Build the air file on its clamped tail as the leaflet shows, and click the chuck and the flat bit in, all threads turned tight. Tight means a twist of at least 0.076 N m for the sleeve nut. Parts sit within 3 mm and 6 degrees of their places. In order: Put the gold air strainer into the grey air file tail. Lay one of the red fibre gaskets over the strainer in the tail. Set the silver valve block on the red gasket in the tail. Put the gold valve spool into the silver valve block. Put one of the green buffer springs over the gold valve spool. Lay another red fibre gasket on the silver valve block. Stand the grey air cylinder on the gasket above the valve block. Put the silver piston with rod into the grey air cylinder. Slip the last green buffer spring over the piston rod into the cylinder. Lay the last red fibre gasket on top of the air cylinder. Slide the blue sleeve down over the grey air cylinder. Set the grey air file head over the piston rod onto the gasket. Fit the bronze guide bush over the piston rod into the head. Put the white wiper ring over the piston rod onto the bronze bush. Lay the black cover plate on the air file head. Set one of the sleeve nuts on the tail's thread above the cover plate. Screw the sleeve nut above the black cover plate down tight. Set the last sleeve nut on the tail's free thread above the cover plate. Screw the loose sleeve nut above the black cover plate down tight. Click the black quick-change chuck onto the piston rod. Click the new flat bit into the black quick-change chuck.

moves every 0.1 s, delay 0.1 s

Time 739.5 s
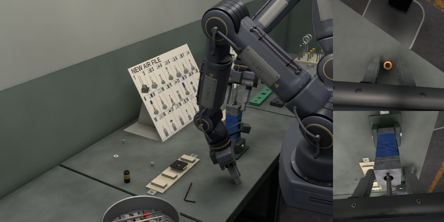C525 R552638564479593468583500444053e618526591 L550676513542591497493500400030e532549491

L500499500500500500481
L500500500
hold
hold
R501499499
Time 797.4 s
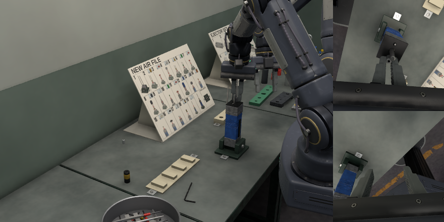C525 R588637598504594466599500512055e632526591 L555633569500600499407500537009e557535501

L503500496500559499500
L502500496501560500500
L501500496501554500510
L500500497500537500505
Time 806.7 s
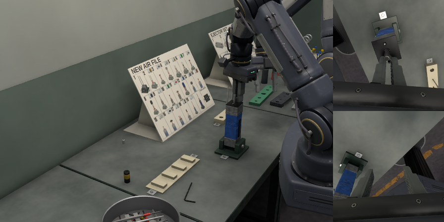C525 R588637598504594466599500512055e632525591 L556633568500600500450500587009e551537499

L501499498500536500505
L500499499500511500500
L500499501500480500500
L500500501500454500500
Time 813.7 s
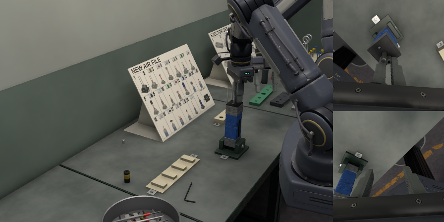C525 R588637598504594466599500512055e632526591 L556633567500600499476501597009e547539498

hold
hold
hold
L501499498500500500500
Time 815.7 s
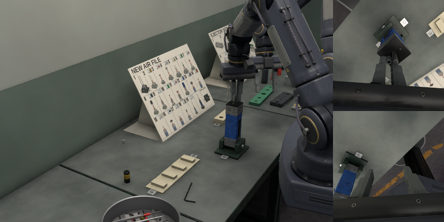C525 R588637598504594466599500512055e632525591 L554633568500600500401500485009e560534501

L503500498500543500500
L503500498500548499500
L503500498500550499500
L502500497500549500500
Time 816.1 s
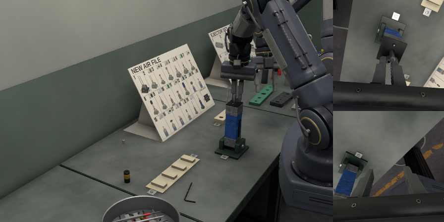C525 R588637598504594466599500512055e632525591 L555633568500600500409500541009e555536500

L502500497500549500500
L501500497500548500500
L501500498500537499500
L500500499500518499500
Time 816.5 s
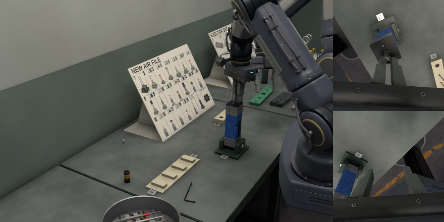C525 R588637598504594466599500512055e632525591 L556633567500600500460500592009e549538498

L500500499501505500500
hold
hold
hold
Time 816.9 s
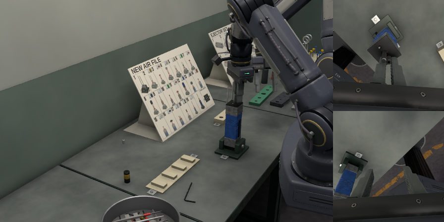C525 R588637598504594466599500512055e632526591 L556633567500600500476500597009e547539498

hold
hold
hold
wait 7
L500500499500500500510
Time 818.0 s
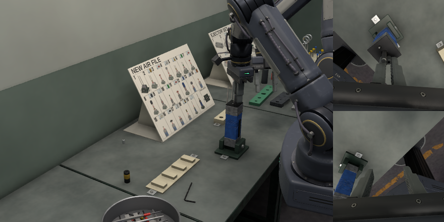C525 R588637598504594466599500512055e632526591 L556633567500600500476500597009e547539498

L500500499500500500505
hold
hold
L501499499
hold
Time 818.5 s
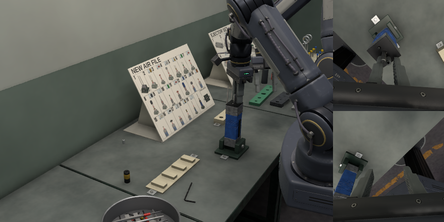C525 R588637598504594466599500512055e632526591 L556633567500600500476500597014e547539498

L501499499500493500500
L500499500500471500500
L500499501500451500500
L499499501500443500500
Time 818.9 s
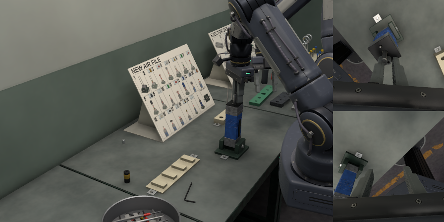C525 R588637598504594466599500512055e632525591 L556633568500600500458500591014e549539498

L498499500500449501486
L499499499500471501500
L501499499500491500500
hold
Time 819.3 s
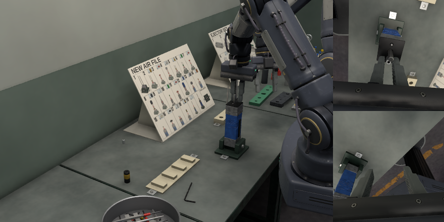C525 R588637598504594466599500512055e632525591 L555633568500600500411500545010e555536500

L501500498500505500500
L501500498500519500500
L502500498500533500500
L502500497500538500500
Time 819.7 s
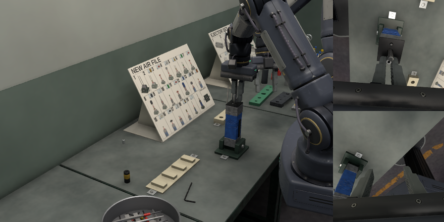C525 R588637598504594466599500512055e632525591 L555633568500600500416500554009e554536500

L501500497500539500500
L501500497500539499500
L501499498500534499500
L501499499501519500500
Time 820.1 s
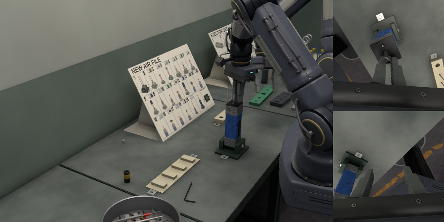C525 R588637598504594466599500512055e632525591 L556633567500600499459501591009e549539498

L501500499501506500500
hold
hold
hold
hold
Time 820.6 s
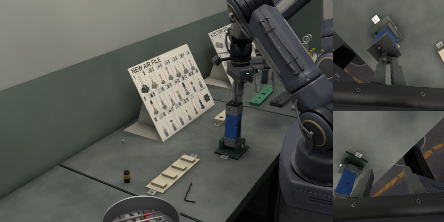C525 R588637598504594466599500512055e632525591 L556633567500600500475500597009e547539498

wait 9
L500500499500500500510
L500500499500500500506
hold
hold
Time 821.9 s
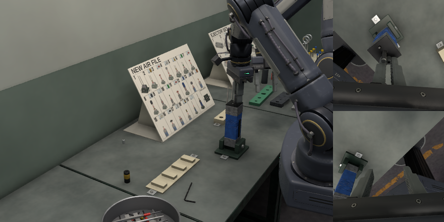C525 R588637598504594466599500512055e632525591 L556633567500600500475500597009e547539498

hold
L501499499
L501499499500498500500
L501499500500478500500
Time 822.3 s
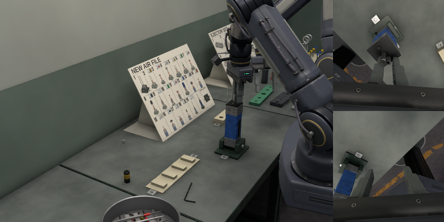C525 R588637598504594466599500512055e632526591 L556633567500600500475500597014e547539498

L500499500500456501500
L499499500500445501500
L499499500500445500486
L499499500500465500500
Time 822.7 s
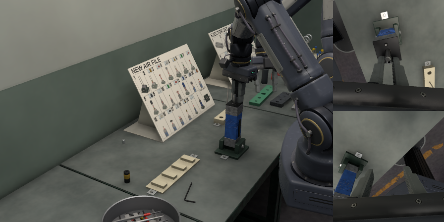C525 R588637598504594466599500512055e632525591 L556633568500600500428500570015e552537499

L500499499500488500500
hold
L501499498500500500500
hold
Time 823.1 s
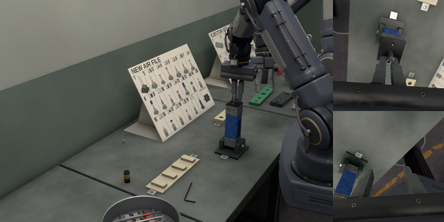C525 R588637598504594466599500512055e632525591 L555633568500600500410500544009e555536500

L501499498500502500500
L501499498500515500500
L502499498500530500500
L502499497500537500500
L502499497500539500500
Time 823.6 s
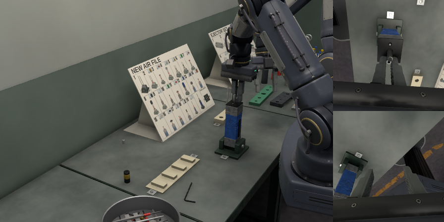C525 R588637598504594466599500512055e632525591 L556633568500600500422500562009e553537499

L502499498500538500500
L502499498500536499500
L501499498500524499500
hold
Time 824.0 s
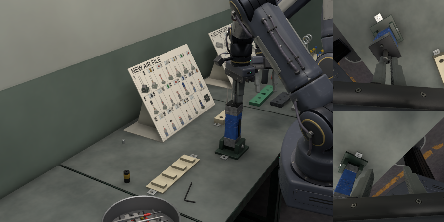C525 R588637598504594466599500512055e632525591 L556633567500600499468501595009e548539498

hold
hold
hold
hold
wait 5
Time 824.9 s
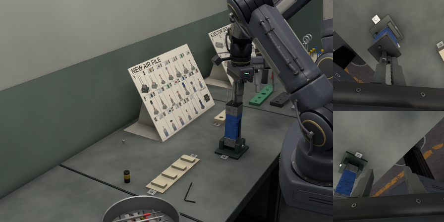C525 R588637598504594466599500512055e632525591 L556633567500600499476501597009e547539498

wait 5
L500499499501500500510
L500499499501500500506
hold
hold
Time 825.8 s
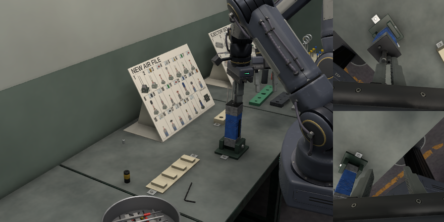C525 R588637598504594466599500512055e632526591 L556633567501600500476500597009e547539498

hold
hold
L501500499500493501500
L500500500500471501500
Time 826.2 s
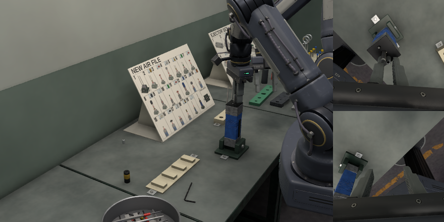C525 R588637598504594466599500512055e632525591 L556633567501600500476500597015e547539497

L500499500500451500500
L499499500500444500500
L499499500500450500486
L500499500500471500500
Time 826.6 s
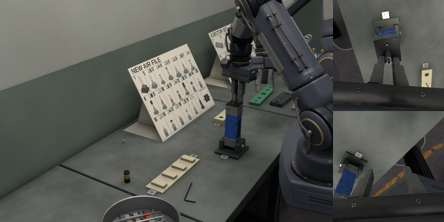C525 R588637598504594466599500512055e632525591 L556633568500600500424500565015e552537499

L500499499500491500500
hold
hold
hold
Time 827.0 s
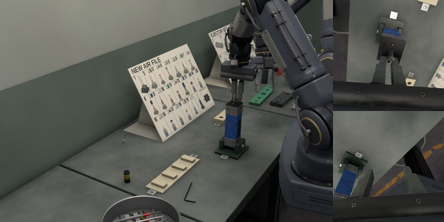C525 R588637598504594466599500512055e632525591 L555633568500600500410500543009e555536500

L501500498500506500500
L502500498500520500500
L502500497500533500500
L502500497500538500500
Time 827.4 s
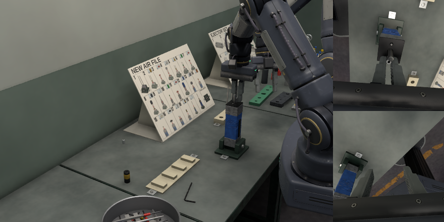C525 R588637598504594466599500512055e632525591 L555633568500600500416500554009e554536500

L502500497500538500500
L502500498500539499500
L501500498500534499500
L501500498500520500500
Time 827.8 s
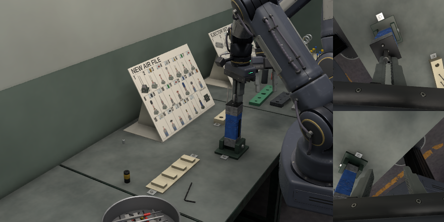C525 R588637598504594466599500512055e632525591 L556633568500600500459500591009e549538498

hold
hold
hold
hold
hold
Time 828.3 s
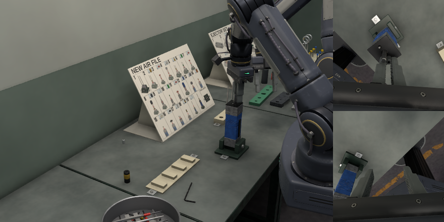C525 R588637598504594466599500512055e632525591 L556633567500600500476500597009e547539498

hold
hold
hold
hold
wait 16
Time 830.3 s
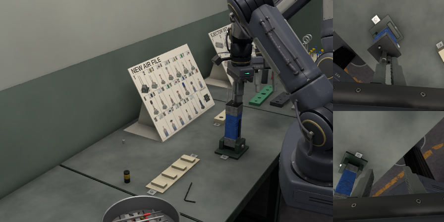C525 R588637598504594466599500512055e632525591 L556633567500600499475500597009e547539498

hold
hold
hold
hold
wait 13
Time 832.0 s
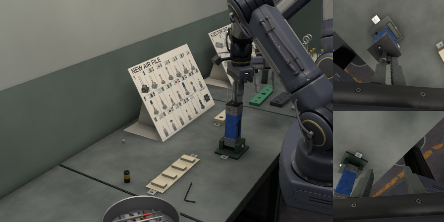C525 R588637598504594466599500512055e632525591 L556633567500600499475501597009e547539498

hold
hold
hold
hold
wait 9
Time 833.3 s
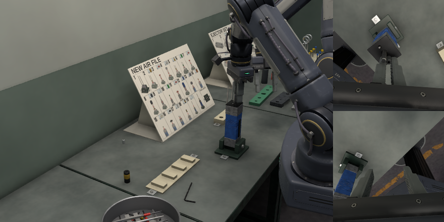C525 R588637598504594466599500512055e632525591 L556633567500600499475500597009e547539498

hold
hold
hold
hold
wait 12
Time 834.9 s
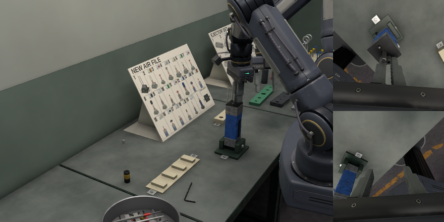C525 R588637598504594466599500512055e632525591 L556633567500600500475500597009e547539498

hold
hold
hold
hold
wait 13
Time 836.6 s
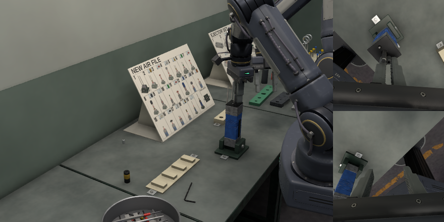C525 R588637598504594466599500512055e632525591 L556633567500600499475501597009e547539498

hold
L500500499501500500510
L500500499501500500507
L500500499500500500500
hold
L501499499
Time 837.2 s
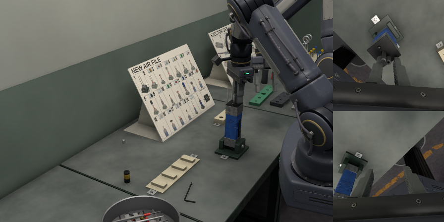C525 R588637598504594466599500512055e632526591 L556633567500600500476500597017e547539498

hold
R499499498500498500470
R494498495500493500500
R490496492500488500500 L500495499
R486495490499484500500 L500482499
